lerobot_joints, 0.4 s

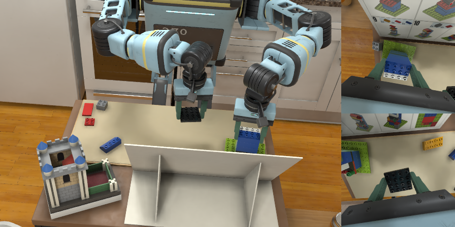R joints 118 4 -81 71 88 -99 58, 545 20 133, -1 0 -100, 16 -99 0, 63. L joints 131 27 -108 72 105 -85 34, 612 197 121, 0 3 -100, -14 -99 -3, 63. Torso joints 403. Base. Camera 1503 -28 956, -76 -1 -65, -6 100 5
{"right_j1.pos": 118.1, "right_j2.pos": 4.2, "right_j3.pos": -81.4, "right_j4.pos": 70.9, "right_j5.pos": 88.5, "right_j6.pos": -98.8, "right_j7.pos": 57.6, "right_grip.pos": 57, "left_j1.pos": 131.4, "left_j2.pos": 26.9, "left_j3.pos": -107.5, "left_j4.pos": 72.1, "left_j5.pos": 104.6, "left_j6.pos": -84.9, "left_j7.pos": 34.3, "left_grip.pos": 57, "t1.pos": 403.3, "forward.pos": 0.0, "left.pos": 0.0, "turn_left.pos": 0.0}

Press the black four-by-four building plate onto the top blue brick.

{"right_j1.pos": 117.8, "right_j2.pos": 9.9, "right_j3.pos": -80.8, "right_j4.pos": 77.1, "right_j5.pos": 88.9, "right_j6.pos": -99.6, "right_j7.pos": 58.1, "right_grip.pos": 48, "left_j1.pos": 133.0, "left_j2.pos": 26.5, "left_j3.pos": -108.6, "left_j4.pos": 73.0, "left_j5.pos": 106.1, "left_j6.pos": -84.9, "left_j7.pos": 35.1, "left_grip.pos": 40, "t1.pos": 403.2, "forward.pos": 0.0, "left.pos": 0.0, "turn_left.pos": 0.0}
